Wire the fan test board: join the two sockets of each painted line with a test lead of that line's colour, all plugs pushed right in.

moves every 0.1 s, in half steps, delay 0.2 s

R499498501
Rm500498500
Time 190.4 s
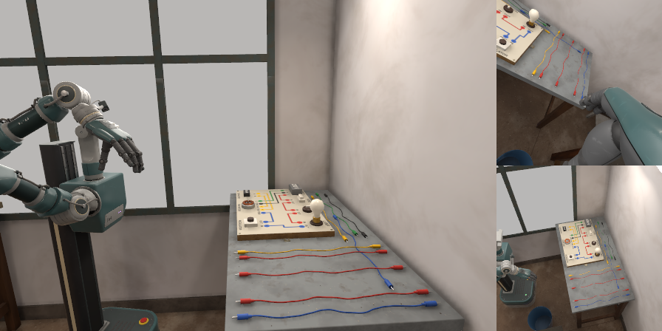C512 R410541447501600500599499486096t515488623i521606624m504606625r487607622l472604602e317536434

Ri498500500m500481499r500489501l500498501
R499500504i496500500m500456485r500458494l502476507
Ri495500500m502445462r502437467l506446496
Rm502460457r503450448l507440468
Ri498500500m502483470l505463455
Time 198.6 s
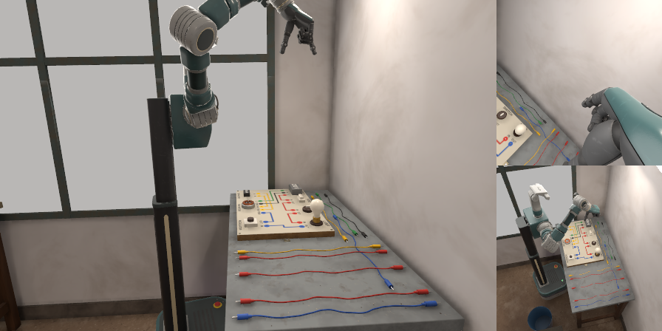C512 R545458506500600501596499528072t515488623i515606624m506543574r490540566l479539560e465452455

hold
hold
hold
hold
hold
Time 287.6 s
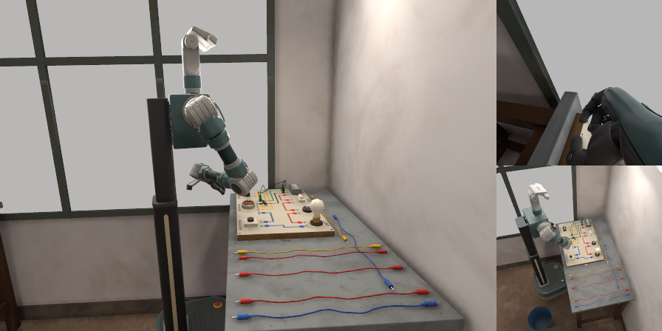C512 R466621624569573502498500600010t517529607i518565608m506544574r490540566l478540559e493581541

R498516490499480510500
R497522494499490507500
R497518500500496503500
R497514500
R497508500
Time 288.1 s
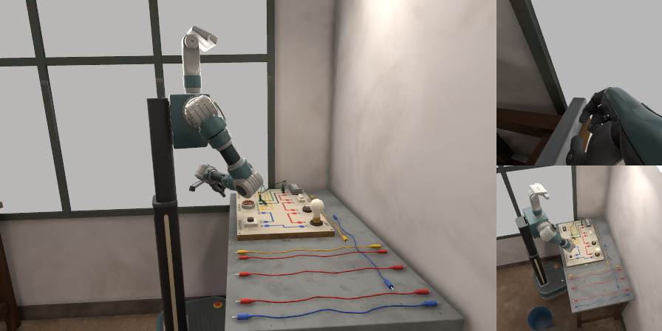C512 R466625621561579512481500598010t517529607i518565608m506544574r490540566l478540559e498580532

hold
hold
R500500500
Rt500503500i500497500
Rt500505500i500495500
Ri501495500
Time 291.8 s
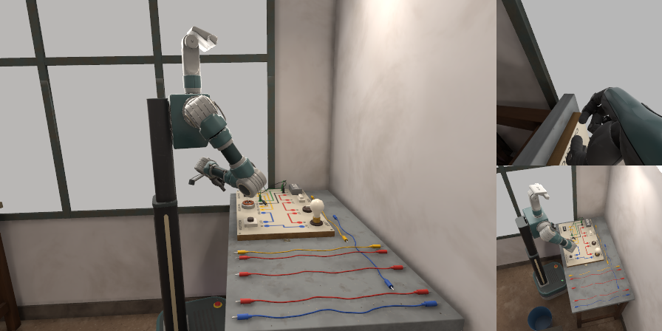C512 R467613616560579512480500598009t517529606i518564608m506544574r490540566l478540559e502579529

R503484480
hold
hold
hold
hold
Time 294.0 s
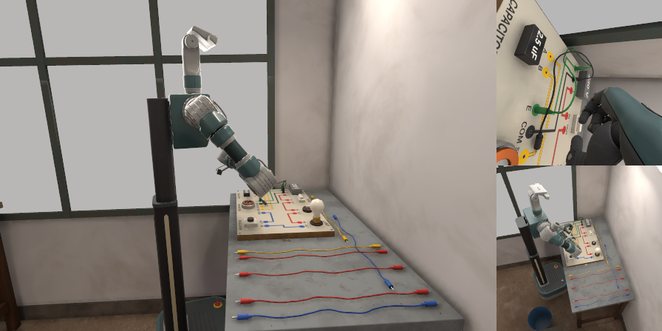C512 R515601589557574465551501586009t517529606i518564608m506544574r490540566l478540559e510573512

R568512479497532497500
R544508487499522496500
R518504495500510497500
hold
R499500501
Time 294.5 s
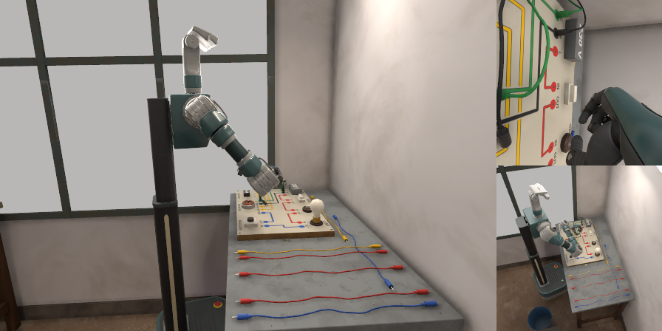C512 R534603582545572447576500565009t517529606i518564608m506544574r490540566l478540559e512571511

R499500501
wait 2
R511502503504500501500
R526506505511500505500
R527516504519502510500
R511526503523502514500
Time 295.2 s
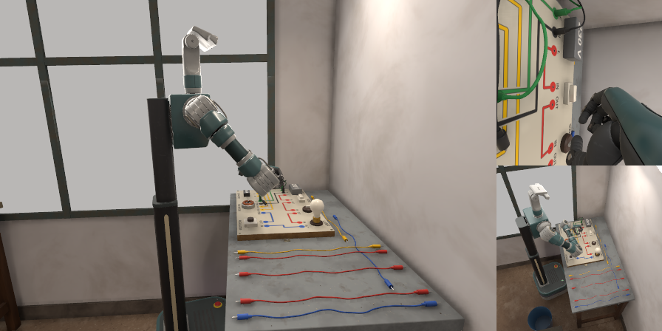C512 R536604582545573448576500566009t517529606i518564608m506544574r490540566l478540559e512571511

R476534502527506518500
R443534501530510521500
R417528500526514522500e459526479
R409518499519514518500e462526491
R425510500512512514500
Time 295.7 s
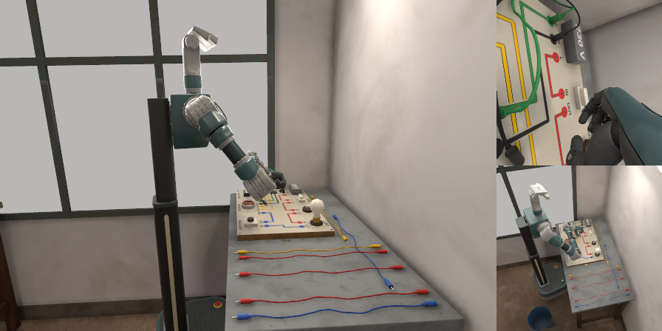C512 R534611583532588464579497561009t517529606i518564608m506544574r490540566l478540559e507574503

R448504499507508510500
R475500500503504506500
hold
hold
hold
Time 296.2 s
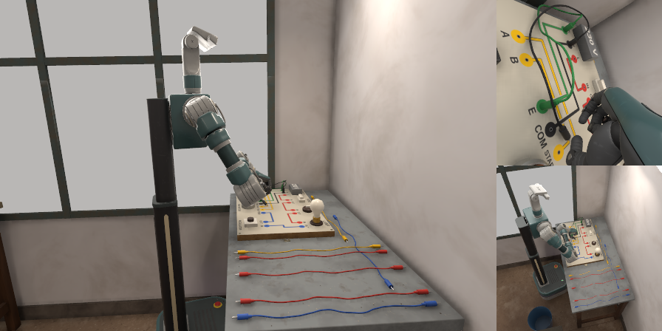C512 R517614583518594471584500554009t517529606i518564608m506544574r490540566l478540559e500579502

hold
hold
hold
R499498501
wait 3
R496512501
R494524500
R496534499
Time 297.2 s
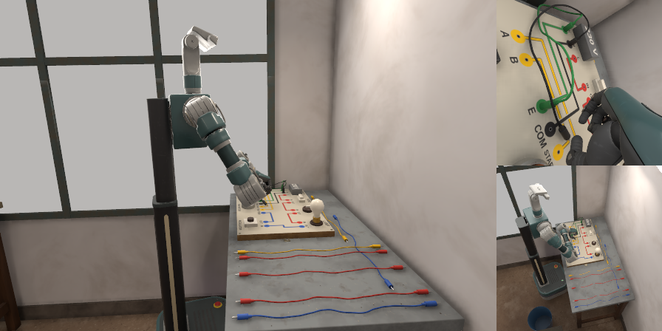C512 R517614583518594471584500554009t517529606i518564608m506544574r490540566l478540559e500579502

R497536500
R497530500
R497518503
R499508501
hold
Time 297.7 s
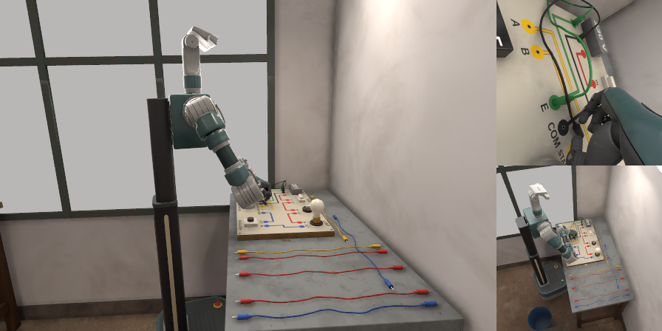C512 R517622583518594471584500554009t517529606i518564608m506544574r490540566l478540559e497580501

hold
hold
Rt500505500i500495500
R499500501500498497500
Ri500494500
R499500501500500500500t500502500i501494500
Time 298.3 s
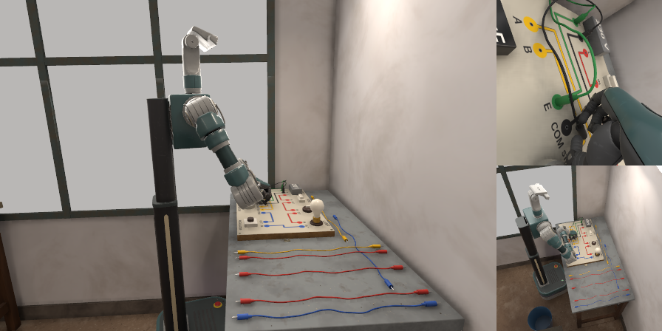C512 R517623583518594471584500554008t517530607i518563608m506544574r490540566l478540559e497580501

Ri500497500
R496500501t501500498i501497497m500500499
Rt501505496i501494495m500500497r500500497l501500498
Rt501508495i502492494
Ri501493496m500500497r500500497l501500497
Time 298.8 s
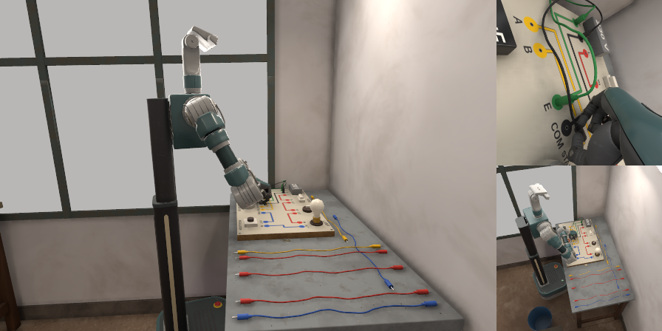C512 R517623583519594471584500554002t517533607i518557609m506544574r490540566l478540559e497580501

Rt501509496i502491496m500500497r500500497
R499498501t501511495i502489494m500500497r500500497l500500498
R499494501t502517491i504483490m500500497r500500497l500500498
R499486501t502520488i504481487m500500497r500500497l500500498
R499476501504502499500t503521487i505480486m500500497l500501498e507494498
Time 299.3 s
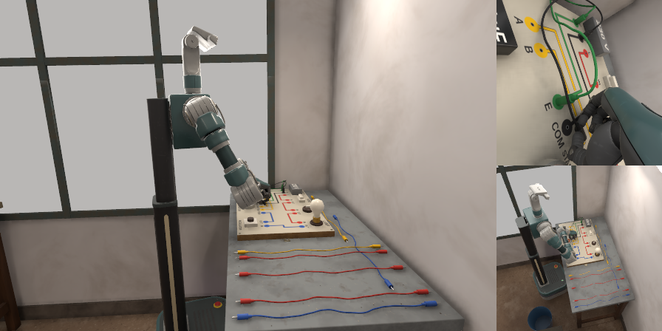C512 R517623583519594471584500554001t518534606i519557608m506544569r490540561l479540556e497580501

R497466500508504497500i505479486m500500497r500501498l500501498e507494496
R497460500518510495500m500500497l500501498e498496484
R497456500530516495500t502522486m500501498r499501499
R496458499541522495500
R496462499549526495500i505480485m500501499r500501499l500501499
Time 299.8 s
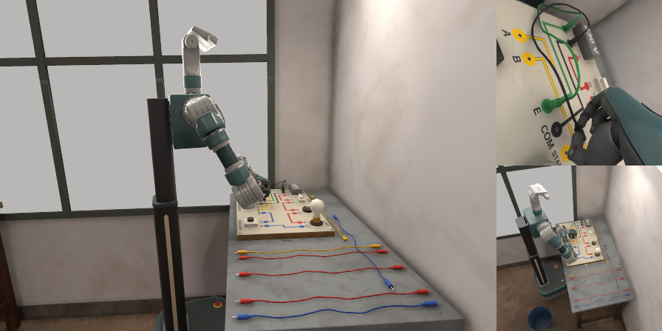C512 R517616583520595477586495551001t518534607i518556609m506544564r491541558l479541552e498579500

R496462499557526496500
R496462501561524500500e465496447
R494466503561522506500r499501499e465492447
R493470504561522509500e462492450
R490480504560520513500
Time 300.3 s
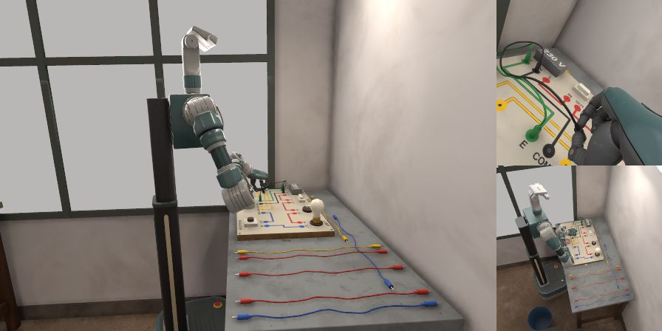C512 R516606584521596517594475524002t518534607i518556609m506545563r490542557l478542551e489580488

R490492504561516517500
R492510506558514520500
R493528504554512522500e461488460
R494542503544510521500e467490471
R497548503533506518500
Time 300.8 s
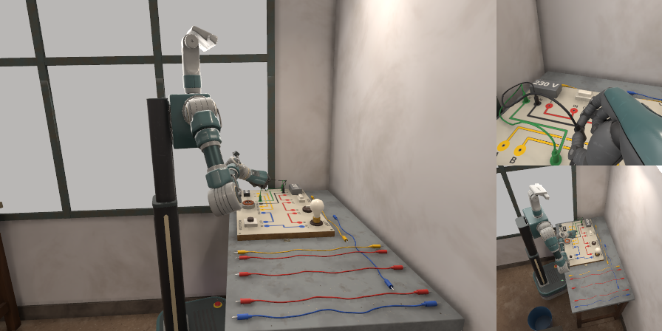C512 R515601587517579558598481497002t518534607i518556609m506545562r490542556l478542551e478578476

R497546503521504512500
R497540503511502505500
R497526503504500501500
R499516501
hold
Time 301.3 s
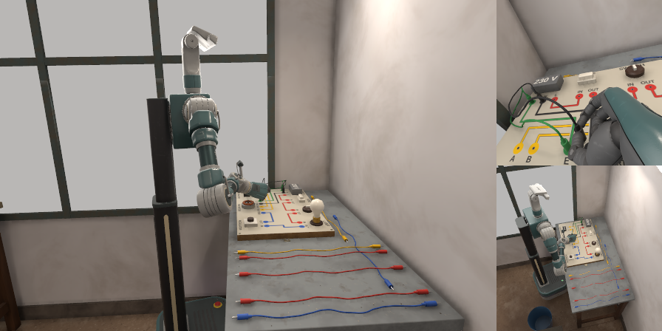C512 R513612588510559580599499488002t518534607i518556609m506545562r490542556l478542551e471577472

R499502501
hold
hold
R499506499499500501500t503521487r500501500
R500512494496502501500
R501514496t502520488i504481486
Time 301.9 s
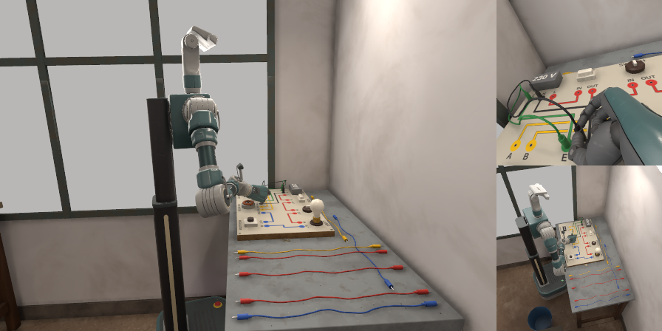C512 R513614588510559580599500488002t518534607i518556609m506545562r490542556l478542551e470577472

R501510501
R501506504
R501506504
R500506503
R499506501t503519488
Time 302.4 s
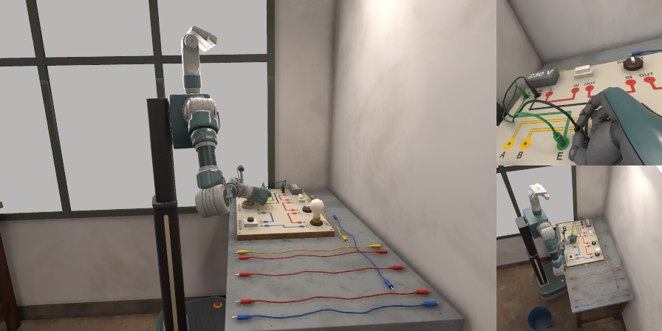C512 R514617587510560579599500487001t517534607i519556609m506545562r490543556l478542551e470578473

hold
Rt503519489i503482486
hold
R499506501
hold
R497504500497498500500
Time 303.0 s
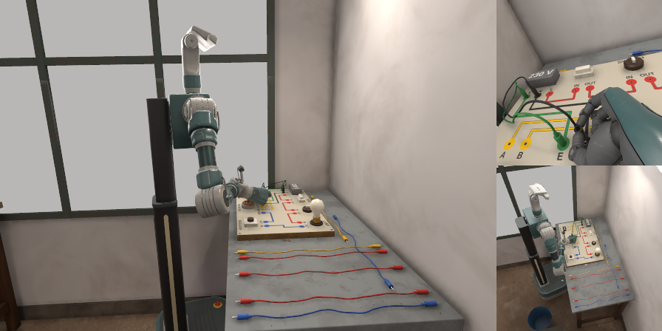C512 R514617588510560579599500487001t517534606i519556609m506545562r490543556l478542551e470578473

R494502500
R494504500
R493506502
Re507498498
hold
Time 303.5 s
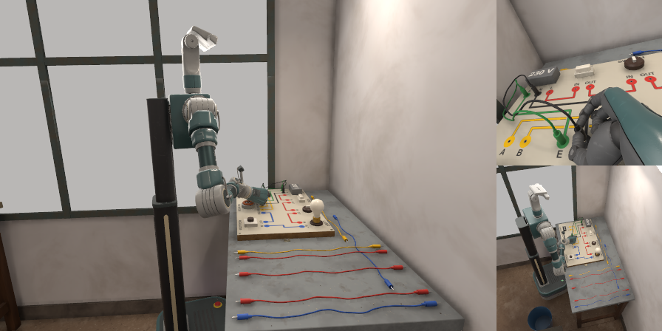C512 R513618588509561578599500488001t517534606i519556609m506545562r490543556l478542551e470578473

hold
R499500501
R499500501497500500500
R501500501486500503500
R500500503470500505500
R500500503462500505500
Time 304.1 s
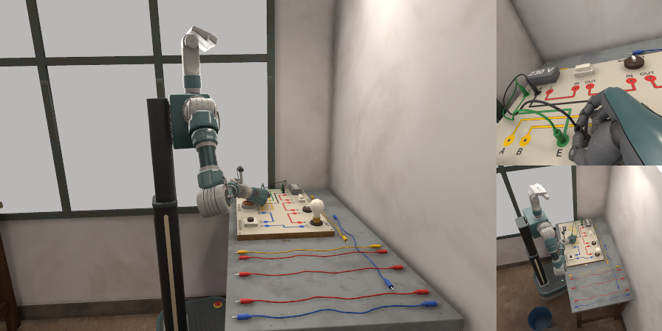C512 R513618588510562578599500488001t517534606i519556609m506545562r490543556l478542551e471578473

R497502500459500505500t504519489i503482487
R497502500462500505500
R497502500462500505500e529514542
R496498501462498505500
R497498503462498505500
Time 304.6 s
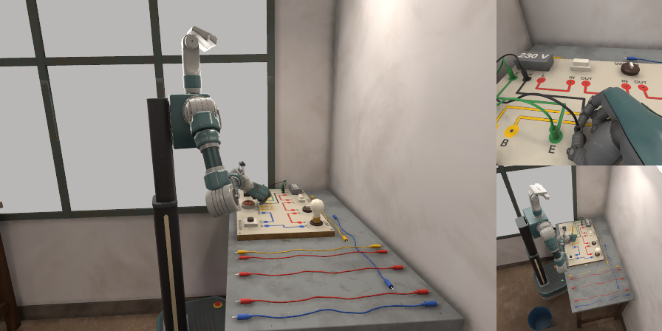C512 R514619587507583556599500487002t518534607i519556609m506545562r490543556l478542551e477581481

R496498501475500503500
R496498501
hold
hold
R497504500t502522486i504480484
